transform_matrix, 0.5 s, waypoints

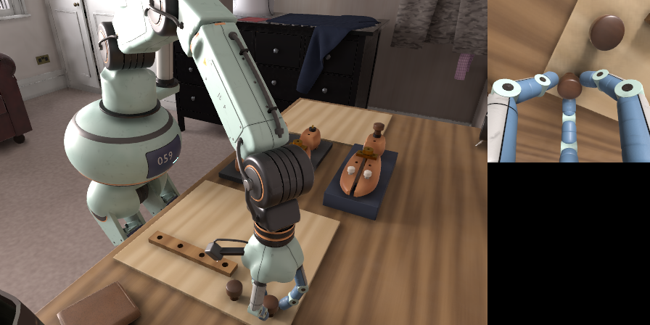R 543 -310 37, 0 0 -100, 2 100 0, 30, tips 0 -23 146, 20 12 146, -19 12 146. Base. Camera 701 -684 538, -42 76 -49, 88 48 0
matrix: -1.000 0.024 -0.004 0.543 0.024 1.000 0.000 -0.310 0.004 0.000 -1.000 0.037; gripper: 0.030; thumb: 0.000 -0.023 0.146; index: 0.020 0.012 0.146; middle: -0.019 0.012 0.146
base: 0.000 0.000 0.000

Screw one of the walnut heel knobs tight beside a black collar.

gripper: 0.010; thumb: 0.000 -0.015 0.144; index: 0.011 0.006 0.143; middle: -0.010 0.006 0.143
